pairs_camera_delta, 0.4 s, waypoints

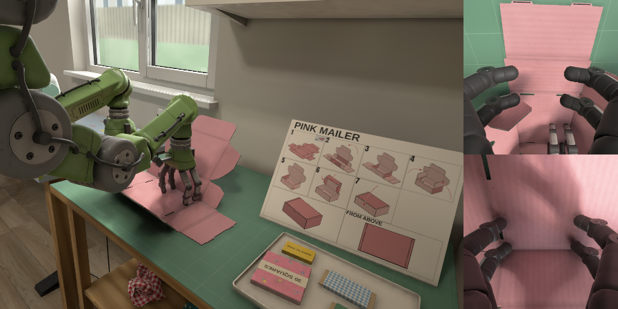R -161 118 822, -9 94 34, -78 -28 56, 80, tips 18 -48 147, 18 48 147, -18 48 146, -18 -48 147. L -360 26 896, -3 96 29, 63 -20 75, 48, tips 19 32 131, 18 -32 130, -18 -33 131, -18 32 131. Base. Camera 417, 9 -94 -33

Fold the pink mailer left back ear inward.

R: position x=-3 y=+15 z=+1 rotation rx=-0.8 ry=-0.4 rz=-0.3 grip=+3 thumb thumb_x=+0 thumb_y=-1 thumb_z=+0 index index_x=+0 index_y=+3 index_z=+1 middle middle_x=+0 middle_y=+0 middle_z=+0 ring ring_x=+0 ring_y=+3 ring_z=+1 | L: position x=+15 y=+11 z=+84 rotation rx=+2.9 ry=-0.9 rz=+3.5 grip=+1 index index_x=+0 index_y=+0 index_z=+0 middle middle_x=+0 middle_y=+1 middle_z=+0 ring ring_x=+0 ring_y=-1 ring_z=+0
